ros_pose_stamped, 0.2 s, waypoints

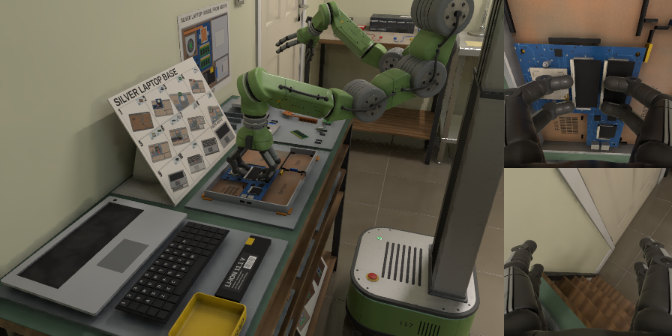R 611 -339 959, 62 -35 -70, -74 -57 -36, 126, tips 18 -74 147, 18 74 147, -18 74 147, -18 -74 147. L 485 491 821, 3 0 -100, -100 0 -3, 34, tips 18 25 130, 18 -25 131, -18 -25 131, -18 25 130. Base. Camera 129 1441 1392, 31 -82 -47, -94 -35 -1
right_pose: {position: {x: 0.6111, y: -0.3391, z: 0.9586}, orientation: {x: -0.799, y: 0.462, z: -0.385, w: 0.001}}
right_gripper: {position: 0.1261}
right_thumb: {thumb_x: 0.0184, thumb_y: -0.0739, thumb_z: 0.1467}
right_index: {index_x: 0.0184, index_y: 0.0737, index_z: 0.1467}
right_middle: {middle_x: -0.0184, middle_y: 0.0737, middle_z: 0.1467}
right_ring: {ring_x: -0.0184, ring_y: -0.0737, ring_z: 0.1467}
left_pose: {position: {x: 0.4852, y: 0.4913, z: 0.8212}, orientation: {x: -0.707, y: 0.707, z: -0.009, w: 0.009}}
left_gripper: {position: 0.0341}
left_thumb: {thumb_x: 0.0184, thumb_y: 0.0253, thumb_z: 0.1298}
left_index: {index_x: 0.0184, index_y: -0.0248, index_z: 0.1306}
left_middle: {middle_x: -0.0184, middle_y: -0.0248, middle_z: 0.1308}
left_ring: {ring_x: -0.0184, ring_y: 0.0246, ring_z: 0.1302}
base: {forward: 0.0000, left: 0.0000, turn_left: 0.000}

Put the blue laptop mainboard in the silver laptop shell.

right_pose: {position: {x: 0.6111, y: -0.3391, z: 0.9586}, orientation: {x: -0.799, y: 0.462, z: -0.384, w: 0.001}}
right_thumb: {thumb_x: 0.0184, thumb_y: -0.0738, thumb_z: 0.1467}
right_index: {index_x: 0.0184, index_y: 0.0736, index_z: 0.1467}
right_middle: {middle_x: -0.0184, middle_y: 0.0736, middle_z: 0.1467}
right_ring: {ring_x: -0.0184, ring_y: -0.0736, ring_z: 0.1467}
left_pose: {position: {x: 0.4844, y: 0.4909, z: 0.8173}, orientation: {x: -0.707, y: 0.707, z: -0.009, w: 0.009}}
left_gripper: {position: 0.0195}
left_thumb: {thumb_x: 0.0184, thumb_y: 0.0212, thumb_z: 0.1280}
left_index: {index_x: 0.0184, index_y: -0.0161, index_z: 0.1266}
left_middle: {middle_x: -0.0184, middle_y: -0.0160, middle_z: 0.1267}
left_ring: {ring_x: -0.0184, ring_y: 0.0150, ring_z: 0.1256}
